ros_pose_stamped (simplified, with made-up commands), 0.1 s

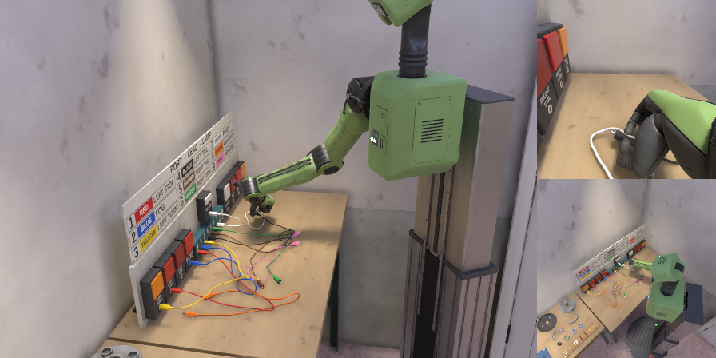R 296 -626 28, 18 -37 -91, -87 -50 3, 2, tips 17 32 108, 19 54 109, 7 45 63, -10 42 56. Base. Camera 688 1018 877, -24 -89 -39, -96 28 -4
pose: {position: {x: 0.2958, y: -0.6261, z: 0.0279}, orientation: {x: 0.848, y: -0.486, z: 0.175, w: 0.120}}
gripper: {position: 0.0021}
thumb: {thumb_x: 0.0171, thumb_y: 0.0321, thumb_z: 0.1084}
index: {index_x: 0.0186, index_y: 0.0539, index_z: 0.1094}
middle: {middle_x: 0.0067, middle_y: 0.0446, middle_z: 0.0634}
ring: {ring_x: -0.0102, ring_y: 0.0423, ring_z: 0.0561}
base: {forward: 0.0000, left: 0.0000, turn_left: 0.000}

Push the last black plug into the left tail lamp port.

pose: {position: {x: 0.2971, y: -0.6131, z: 0.0136}, orientation: {x: 0.868, y: -0.451, z: 0.180, w: 0.100}}
gripper: {position: 0.0000}
thumb: {thumb_x: 0.0178, thumb_y: 0.0405, thumb_z: 0.1027}
index: {index_x: 0.0217, index_y: 0.0415, index_z: 0.1020}
middle: {middle_x: 0.0068, middle_y: 0.0448, middle_z: 0.0631}
ring: {ring_x: -0.0102, ring_y: 0.0417, ring_z: 0.0563}
